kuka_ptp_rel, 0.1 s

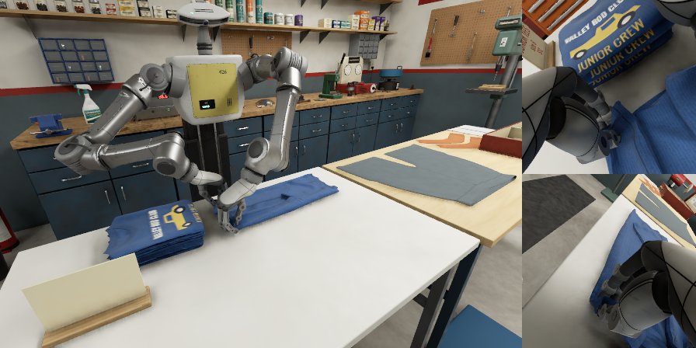R joints 23 54 -37 125 81 -64 -37, 475 -178 18, 0 10 -100, 0 100 10, 2, tips 18 46 132, 25 63 135, 7 65 135, -11 60 132. L joints 100 7 -137 68 28 23 77, 625 -179 18, 0 4 -100, 1 100 4, 1, tips 18 -46 132, 24 -63 135, 6 -62 135, -11 -57 132. Torso joints 719. Base. Camera 1194 -411 450, -79 46 -41, 51 86 -3

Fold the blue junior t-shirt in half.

R: PTP_REL {A1 0.32, A2 0.16, A3 0.05, A4 0.76, A5 -0.45, A6 -0.32, A7 0.89}
R: GRIP(0.0)
R: SET_ring({ring_x 0.0, ring_y -1.2, ring_z 0.2})
L: PTP_REL {A1 -0.48, A2 1.06, A3 1.36, A4 0.01, A5 -2.06, A6 0.49, A7 0.77}
L: GRIP(0.0)
SET_torso({t1 1.5})
